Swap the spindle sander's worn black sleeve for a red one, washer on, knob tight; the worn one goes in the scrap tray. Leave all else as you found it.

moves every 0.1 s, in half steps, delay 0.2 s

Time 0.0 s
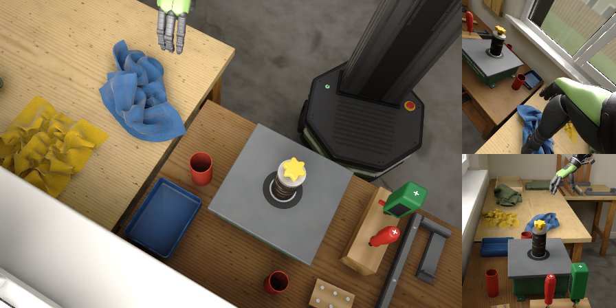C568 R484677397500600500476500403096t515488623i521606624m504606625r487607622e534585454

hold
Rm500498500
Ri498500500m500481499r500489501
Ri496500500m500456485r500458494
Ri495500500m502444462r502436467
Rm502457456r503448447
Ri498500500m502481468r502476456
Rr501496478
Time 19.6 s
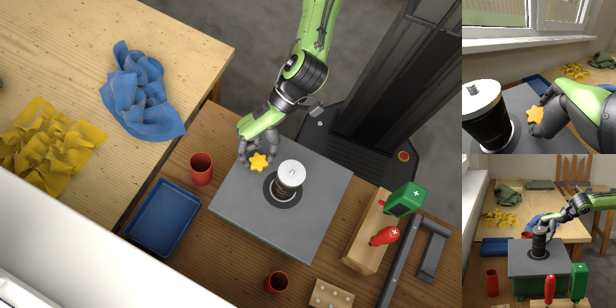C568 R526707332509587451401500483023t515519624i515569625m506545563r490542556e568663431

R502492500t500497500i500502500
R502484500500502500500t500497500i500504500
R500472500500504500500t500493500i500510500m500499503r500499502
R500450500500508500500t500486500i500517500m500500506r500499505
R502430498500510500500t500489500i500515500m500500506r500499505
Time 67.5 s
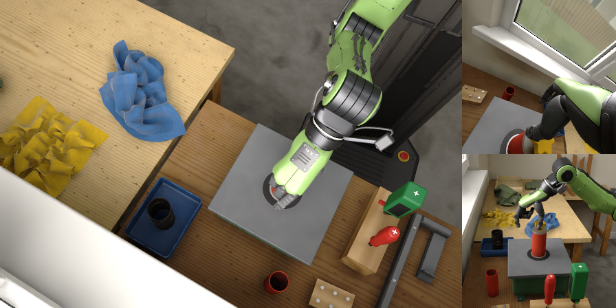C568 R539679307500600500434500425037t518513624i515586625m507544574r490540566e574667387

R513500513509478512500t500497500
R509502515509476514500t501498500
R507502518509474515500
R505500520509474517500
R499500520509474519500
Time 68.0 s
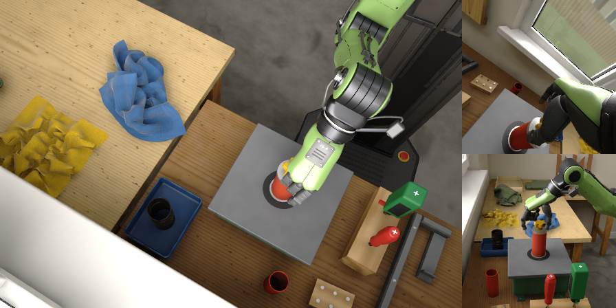C568 R544680311492600505448500415043t514507624i515586625m507544574r490540566e578668390

R493500520509474519500
R491502517507478520500
R489502513505480518500
R490502509505484514500
R492500504503490510500
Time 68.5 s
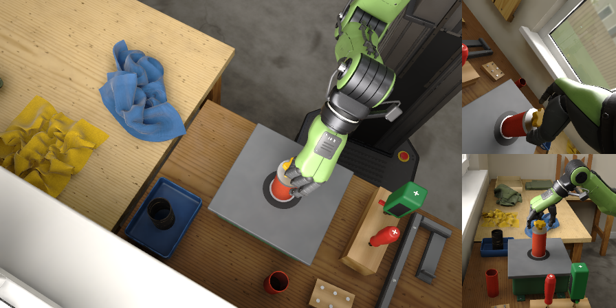C568 R543679316473596509469500405043t515507624i515586625m507544574r490540566e579669395

R496500502500494506500
R498500500500498502500
R500500500
hold
Rt500501500
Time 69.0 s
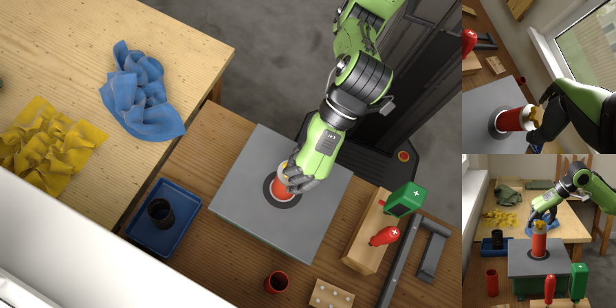C568 R541680317465593508477500403043t515507624i515586625m507544574r490540566e578670398

Rt500509500i500491500
Rt500512500i500489500
Rt500511500i500489500
Rt500510500i500488500
Rt500509500i500487500
Rt500496500i500487500
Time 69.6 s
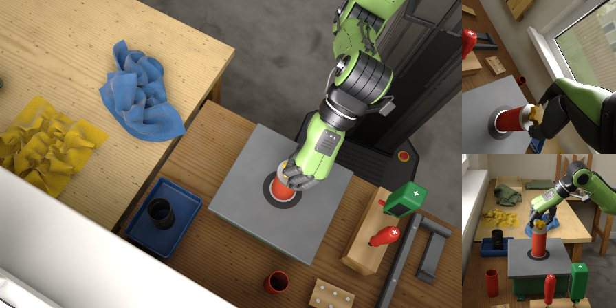C568 R541680317465593508477500403027t515518624i515575626m507544574r490540566e578670398

Rt501506499i502491498m500500499
Rt502521494i504479492m500500497r500501498
Rt504536488i506469486r500500497
Rt503537488i505468486m500500497
R502498502t503537487i507464485m500500497r500500497
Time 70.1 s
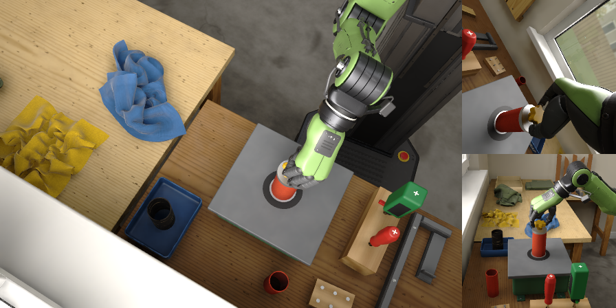C568 R541680317465593508477500403022t515519624i515569625m507544572r490541565e578670398

Rm500500497r500500497
Rm500500497
Rm500500497r500501497
hold
Rm500500497r500501497
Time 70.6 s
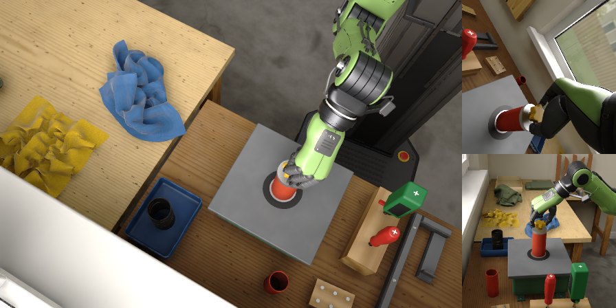C568 R541680317465593508477500403021t515521624i514570625m507544568r490540560e578670398

hold
hold
Rm500501498r500501499
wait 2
R500498500500506496500
R500498500498512492500
R498496500495520488500
R496496500495526484500
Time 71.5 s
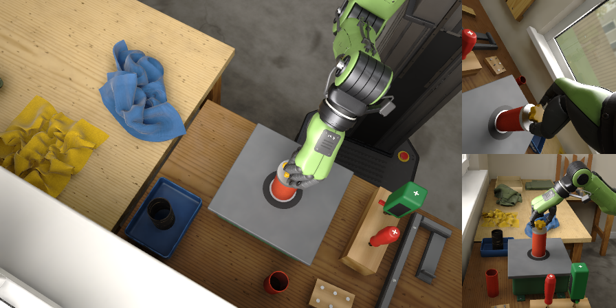C568 R541680317466594509476500403021t515521624i514570625m507545563r490543556e578670397

R496496500493530482500
R494496502491532481500
R494496504491534483500
R494496504491532483500
R494496504493526486500
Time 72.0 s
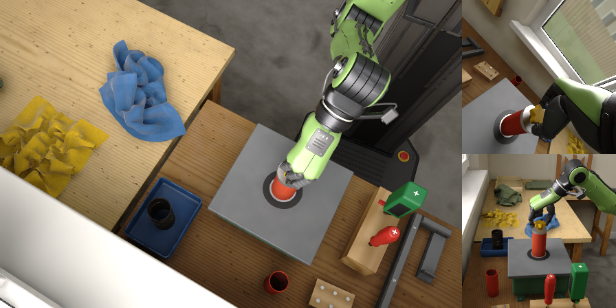C568 R541680317482598509455499411021t510521624i515569625m507545563r490543556e576669396

R494496504496518492500t512536487i506465485r500501499
R496496504498514494500
R496496504498512494500
R498498504498512494500t514536487
R498496504496514494500
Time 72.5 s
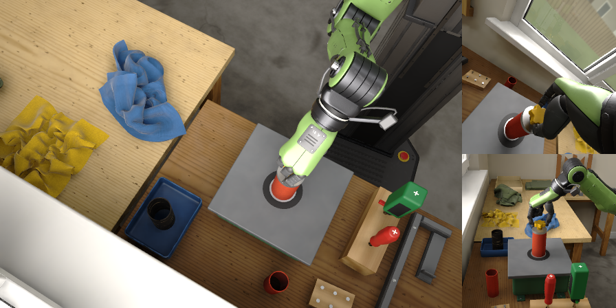C568 R540680317493600505438499421021t508521624i517569625m507545563r490543556e574668396

R498496504491522490500
R496498506489528489500t516537487
R496498506491524488500
R498498504494518492500
R498498504494514494500t517537487
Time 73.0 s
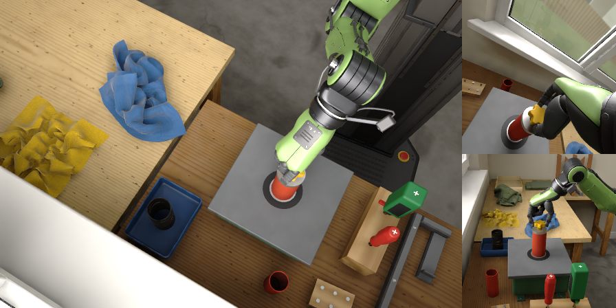C568 R540680317500600499427499432020t508522624i518568625m507545563r490544555e574668397

R498498504494512496500
R498498504496512494500t519537486
R500498504494514494500
R498498506490520493500
R498498506483526489500
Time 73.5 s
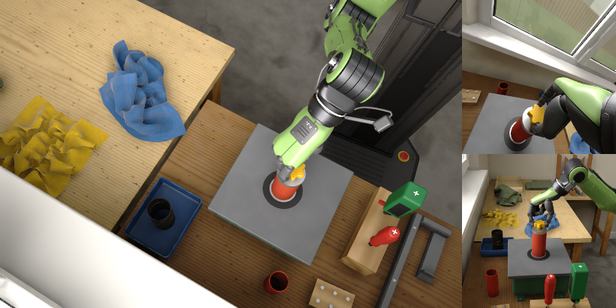C568 R540680317505600493420500440020t508522624i518569625m507545563r490544555e573668398

R498498506485524491500t520537486
R500498504490516493500
R500498504492512494500
R500498504492512496500
R498498504492512496500
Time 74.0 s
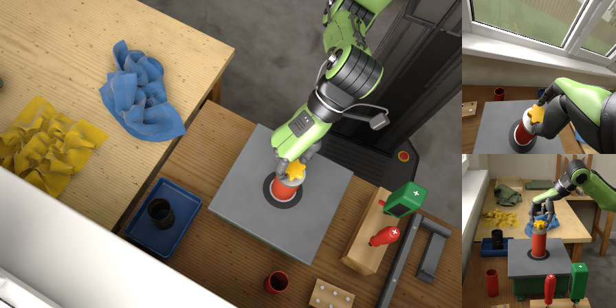C568 R540680317510598481411500454020t510522624i518569626m507545563r490544555e573668401

R498498504492512496500
R498498504490512497500
R498500504490512497500
R498500506490512495500
R498498504490512495500
